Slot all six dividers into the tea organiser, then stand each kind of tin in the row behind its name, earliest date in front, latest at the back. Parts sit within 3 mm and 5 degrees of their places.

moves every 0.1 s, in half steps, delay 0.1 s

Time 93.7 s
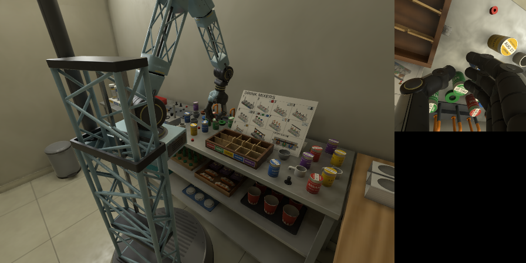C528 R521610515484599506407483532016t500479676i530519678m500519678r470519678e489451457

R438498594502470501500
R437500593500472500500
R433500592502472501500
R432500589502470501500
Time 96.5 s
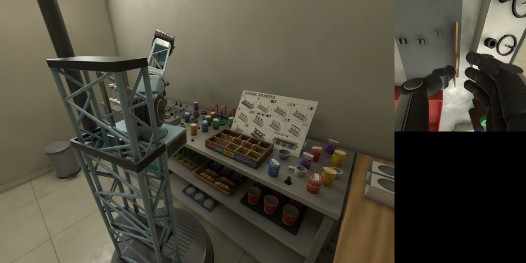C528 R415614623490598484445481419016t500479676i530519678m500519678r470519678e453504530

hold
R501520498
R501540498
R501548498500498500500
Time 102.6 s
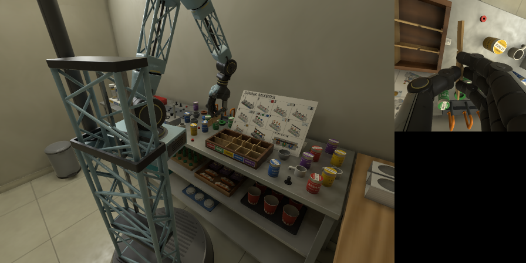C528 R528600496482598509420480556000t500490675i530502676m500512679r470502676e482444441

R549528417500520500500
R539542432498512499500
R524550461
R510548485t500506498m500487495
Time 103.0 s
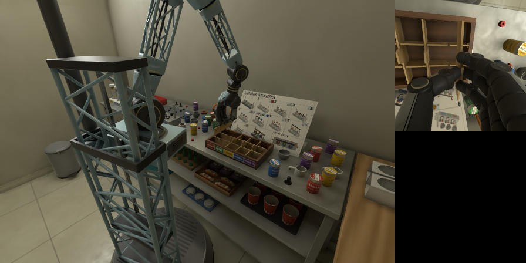C528 R538607479482598512428479566000t500490675i530502676m500512679r470502676e490447440

R502530496
Re503504511
hold
hold
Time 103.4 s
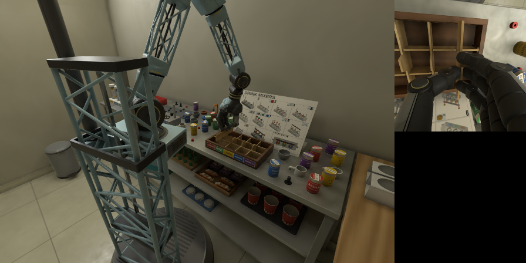C528 R538612478482598511428480566000t500490675i530502676m500512679r470502676e493448442

R499502502496500498500
R499506502496502495500
R498506504
R500506500498500499500
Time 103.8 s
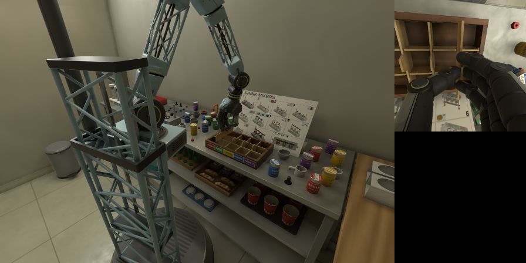C528 R538613479484598509428482567000t500490675i530502676m500512679r470502676e492448443

R503506499
R502506501
R503506504
R504506506
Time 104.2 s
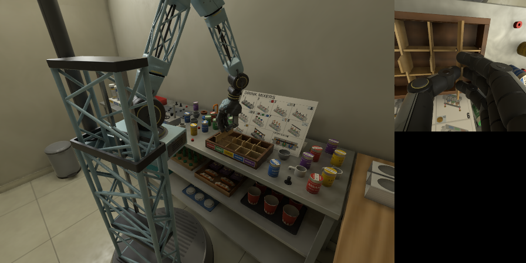C528 R539615479484598509428483567000t500490675i530502676m500512679r470502676e494449444

R504508505
R502508501
R500508500
R499508502
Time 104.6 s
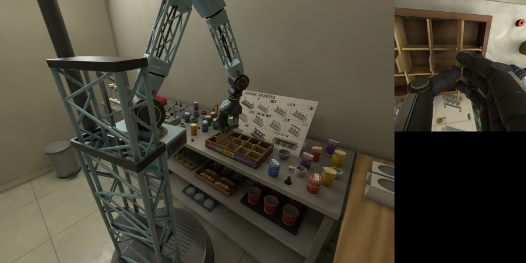C528 R539616479484598509428483567000t500490675i530502676m500512679r470502676e495450445

R500506500
hold
hold
hold
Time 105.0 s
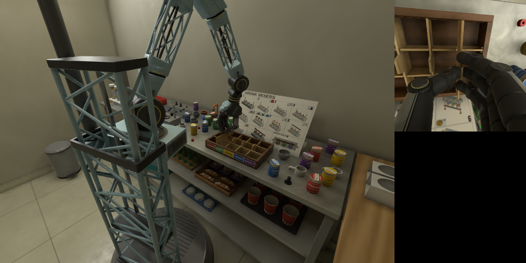C528 R539617479484598509428483567000t500490675i530502676m500512679r470502676e496450445

R500506500503500499500
R498514499505500496500
R496520498505500494500
R495522497505500494500
R499524497505502496500i500499500m500486494
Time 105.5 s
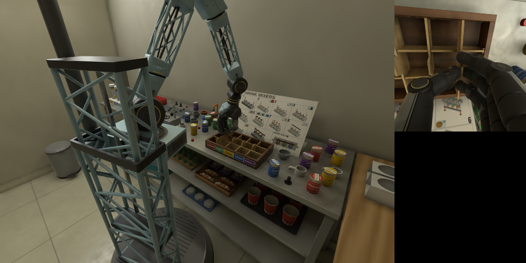C528 R539620479487599512427483566000t500490675i530502676m500512679r470502676e498451444

R499522497
R500516500
R500512500
hold
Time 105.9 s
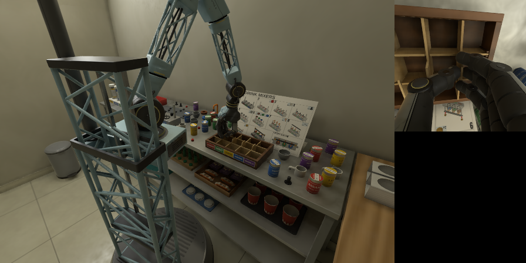C528 R539625479489599513427483567000t500490675i530501676m500512679r470502676e502453444

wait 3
Rt500505498m500490496
Rt500502499m500496499
Rt500499500m500501500
Ri500501500r500501500
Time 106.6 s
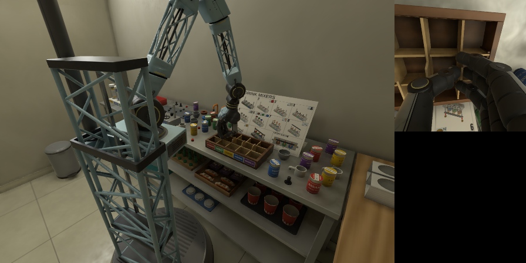C528 R539625479489599513427483567002t500488676i530501676m500514679r470502676e502453444

Rt500499500i500502500r500502500
Rt500499500m500500499
Rt500497499i500504500m500503499r500504500
Rt500492500i500511501m500507499r500510501
Rt500489500i500516502m500509500r500514502
Rt500488500i500517502m500510500r500516502
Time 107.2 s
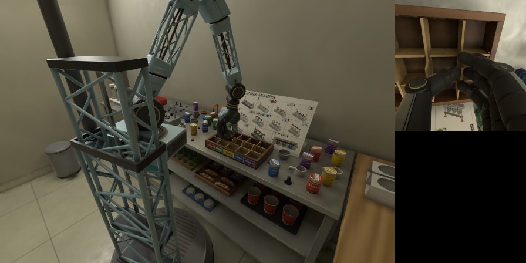C528 R539625479489599513427483567010t500484675i530508676m500518678r470509676e502453444

Rt500488500i500516501m500510500r500515501
Rt500488501i500514501m500510500r500514501
Rt500488501i500513501m500511500r500513501
Rt500488500i500512500m500511500r500513500
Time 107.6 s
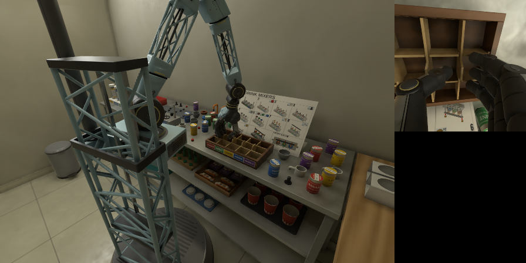C528 R539625479489599513427483567036t500470676i530527678m500530678r470527678e502453444

Rt500491500i500509500m500508500r500510500
Ri500506500m500504500
Rt500495500m500501500
hold
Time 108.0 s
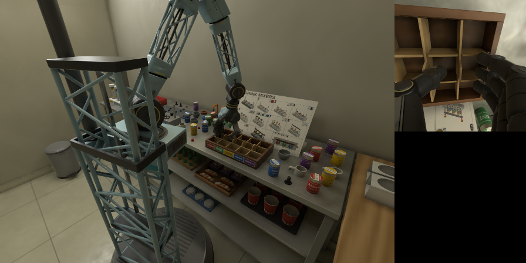C528 R538625479489599513427483567053t500462676i530538678m500539678r470538678e502453444

R501496498t500495500
R503470499t500495500
R507442495t500495500
R528428481500504500500t500499500
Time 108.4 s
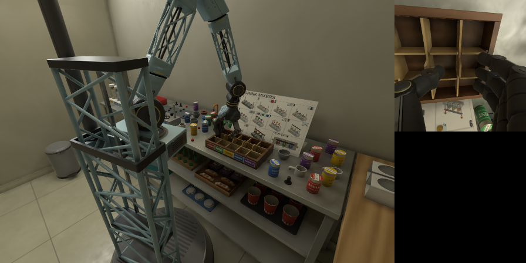C528 R539619478489599513427483567057t500458676i530538678m500539678r470538678e496450442

R554432465498508499500t500501500
R577452454498516499500t500502500
R586474445498522499500
R590490442496524500500
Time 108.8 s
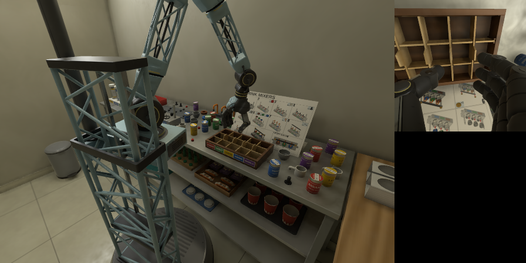C528 R554608469491599513435484574057t500458676i530538678m500539678r470538678e493448437

R593498442496524500500e538518504
R593500442496526498500
R592500439496526495500
R592500439496526495500
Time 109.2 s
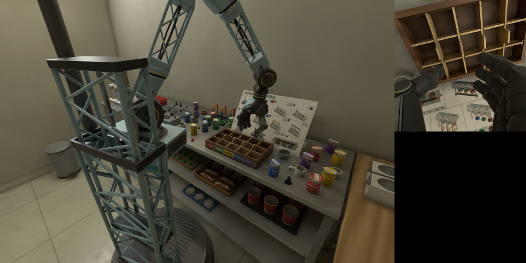C528 R574608456494599512450487586056t500459676i530538678m500539678r470538678e502452437

R593500442496526498500
R593500442496526498500
R593500440495526497500
R590500443495524497500
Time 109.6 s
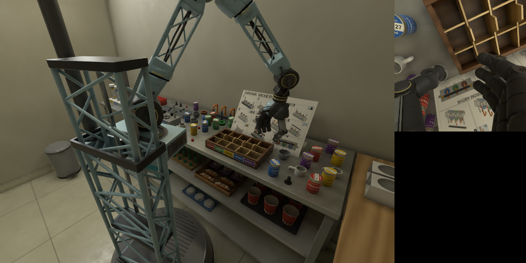C528 R594608443497599510467489594056t500459676i530538678m500539678r470538678e513458435

R592500443496524498500
R593502442496526498500e554538500
R591502441496526498500e555540503
R584504446496522498500
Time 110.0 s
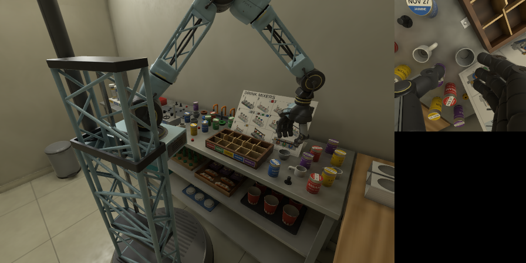C528 R613608431499600508486492599056t500459676i530538678m500539678r470538678e525466435

R576508451496518498500
R558514465498512499500
R540518475498506499500
R518514487
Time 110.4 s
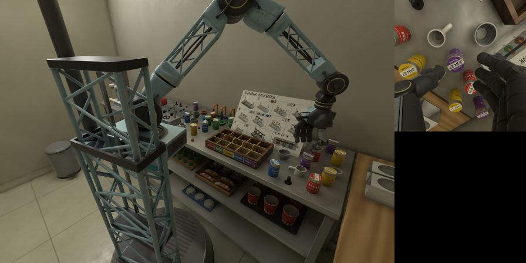C528 R626611423499600507495493600056t500459676i530538678m500539678r470538678e534474434

R506504496
hold
hold
R498522499
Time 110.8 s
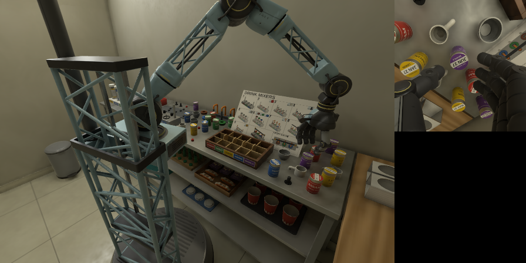C528 R627611422500600506495494600056t500459676i530538678m500539678r470538678e535475433

R498542499
R498550499
R498542499
R498534499
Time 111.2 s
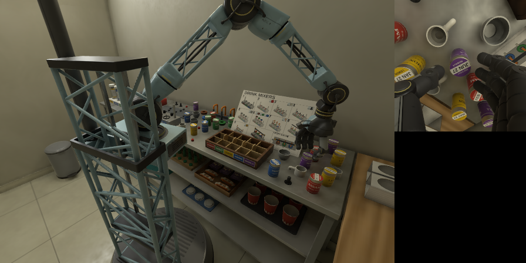C528 R627621422499600506495494600056t500459676i530538678m500539678r470538678e538479433

R500524500
R500514500
hold
hold
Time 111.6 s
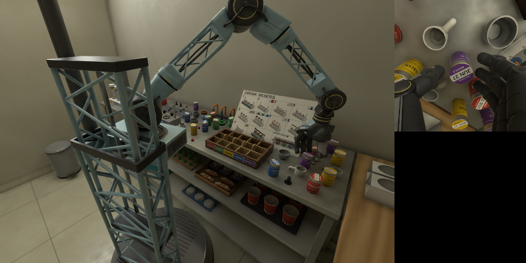C528 R627624422500600506495494600056t500459676i530538678m500539678r470538678e540480433

hold
Rt500503500i500497500m500496500r500497500
Rt500507500i500493500m500493500r500493500
Rt500510500i500490500m500490500r500490500
Rt500512500i500489500m500489500r500489500
Rt500502500i500499500m500499500r500499500
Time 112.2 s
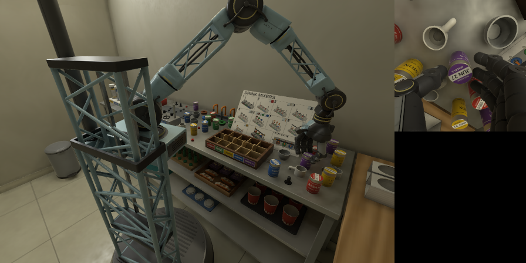C528 R627624422500600506495494600042t500466676i530529678m500531679r470529678e540480433

Rt500503499i500501500m500498499r500501500
Rt500505498i500501499m500496498r500501499
Rt500505498
R499484502t500507499i500497500m500493499r500497500
R499458502t500506499i500498500r500498500
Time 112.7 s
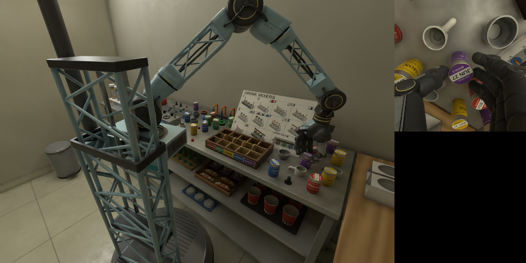C528 R627624422499600506495494600042t500468675i530529677m500533678r470529677e539480433

R495428502m500492499
R487406500i500498500m500491498r500498500e453452505
R466404505e438444507
R438416511500500500500e426436505
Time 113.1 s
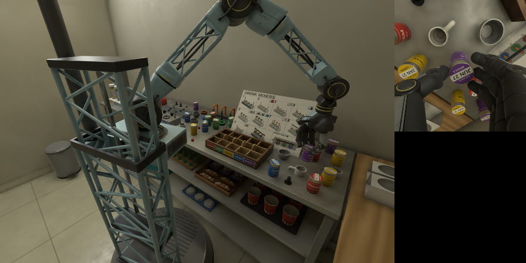C528 R625608422500600506495494600041t500468676i530526677m500533679r470526677e530470433

R414440515e419436504
R400464516
R392486519
R389496520
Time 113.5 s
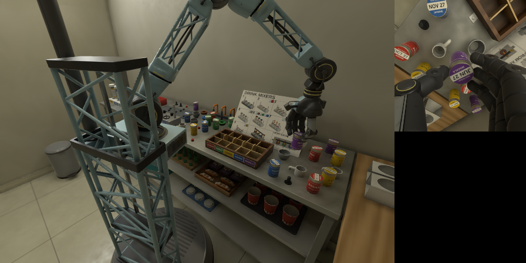C528 R606597425501600506495494600041t500468676i530526677m500533679r470526677e512457434

R389500520
R389502520
R393506520
R401510517
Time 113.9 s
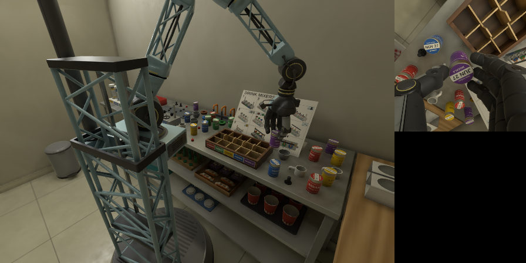C528 R583597430501600506495494600041t500468676i530526677m500533679r470526677e496448432

R421518514
R445526510
R468524506
hold
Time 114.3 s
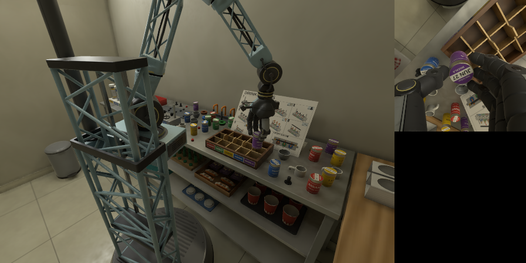C528 R567601432500600506495494600041t500468676i530526677m500533679r470526677e490446432

hold
hold
hold
R503528499502500501500
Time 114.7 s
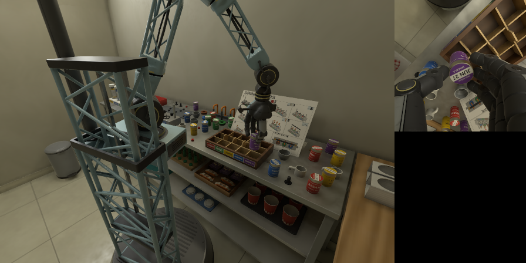C528 R567602432500600506495494600041t500468676i530526677m500533679r470526677e490446432

R504554497
R504566497504498502500
R500560500
R498550499501500498500
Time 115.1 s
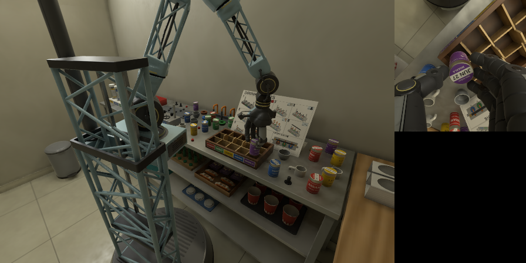C528 R567613432499600508494492600041t500468676i530526677m500533679r470526677e501451432

R500540500
R500528500
R500520500e517510506
R499512502
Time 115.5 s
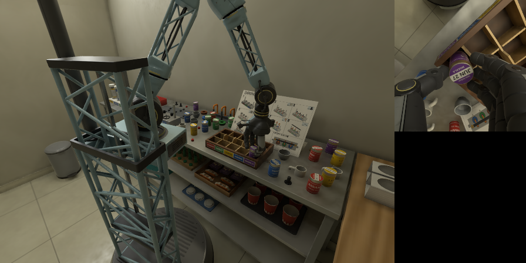C528 R567621432499600508495492600041t500468676i530526677m500533679r470526677e507454433

hold
hold
hold
Rt500504499m500493499
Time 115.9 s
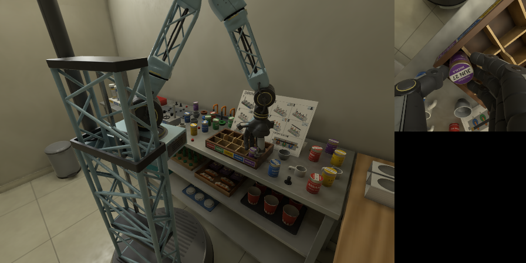C528 R567622432500600508495492600041t500468676i530526677m500533679r470526677e507454434

Rt500501500m500497500
Rt500499500m500501500
Ri500501500r500501500
Rt500499500i500502500m500501500r500502500
Rt500499500m500501500
Rt500497500i500504500m500503500r500504500
Rt500493500i500509500m500506499r500509500
Rt500493500i500510500r500510500
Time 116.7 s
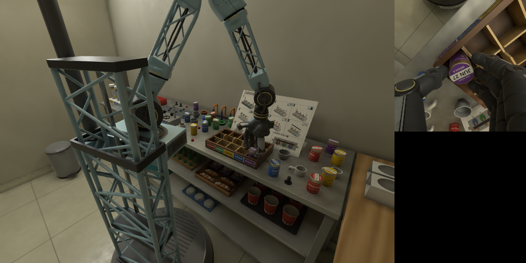C528 R567622432500600508495492600049t500464676i530530678m500537679r470530678e507454433

Rt500495500m500503500
Rm500499500
Rm500499500
Ri500501501
hold
R499500502
hold
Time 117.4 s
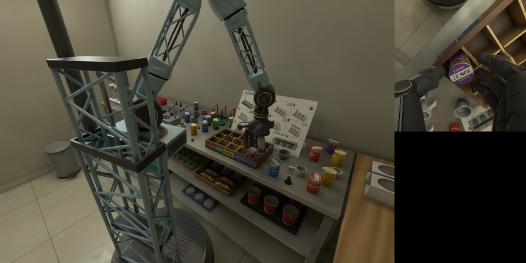C528 R567622432500600508495492600056t500460676i530538678m500539678r470538678e507454434

R501494503
R499468502
R500438500
R503412495
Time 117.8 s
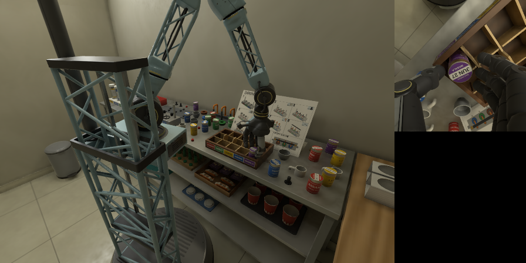C528 R567618433500600508495492600056t500460676i530538678m500539678r470538678e502451433

R507398490
R517392484500502500500
R528396481499506502500
R549412471500516504500
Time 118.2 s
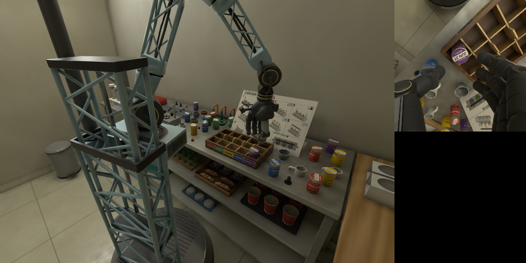C528 R570596430501600508496492600056t500460676i530538678m500539678r470538678e486444429

R569432461500526504500
R588462455500530504500
R599486460499532506500
R608500477501532507500
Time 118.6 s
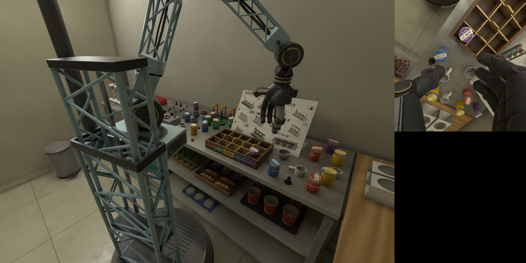C528 R585583422499600508514492599056t500460676i530538678m500539678r470538678e495447430

R611502494500532504500
R609502511501532503500e584550529
R609500524501532503500
R607500532501532503500
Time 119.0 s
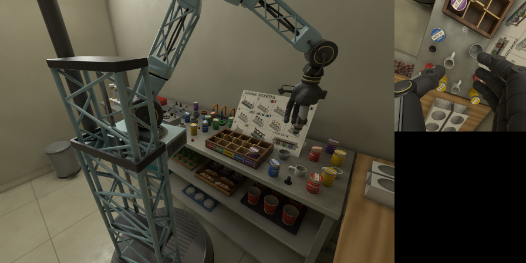C528 R608583422496599510538492592056t500460676i530538678m500539678r470538678e514458435

R605500536501532503500
R603500541504532502500
R601502545504532502500
R601502545504532502500
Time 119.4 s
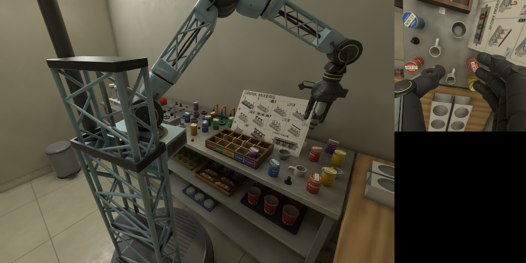C528 R631583430496599512559493580056t500460676i530538678m500539678r470538678e530472440

R600500546504530502500
R600500546504530502500
R600502546504532502500
R596514545504532500500
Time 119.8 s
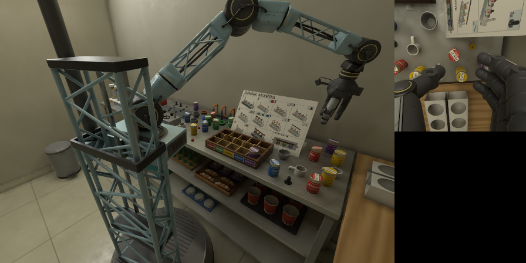C528 R652583440496599514576494565056t500460676i530538678m500539678r470538678e545489443

R592528540504530500500
R578552535504530500500
R565576531504530500500
R545588521504522500500
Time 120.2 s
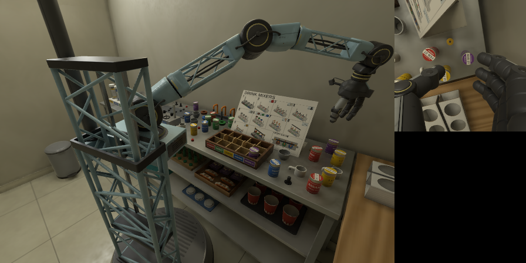C528 R671592449497599517589495546056t500460676i530538678m500539678r470538678e559511441

R529588510503512499500
R513574505e513538509
R505558503
R502532501
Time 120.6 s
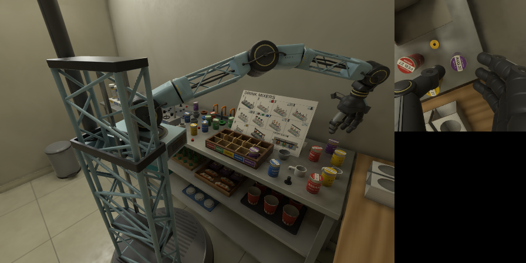C528 R676609451498598518592495538056t500460676i530538678m500539678r470538678e563522442

hold
hold
hold
R496522498
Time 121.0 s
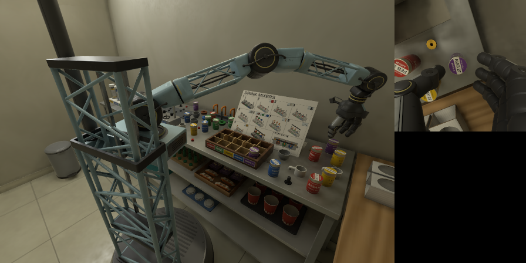C528 R676611451499598518592494538056t500460676i530538678m500539678r470538678e563523442

R496544495
R497550496
R499542497
R498534499501502498500
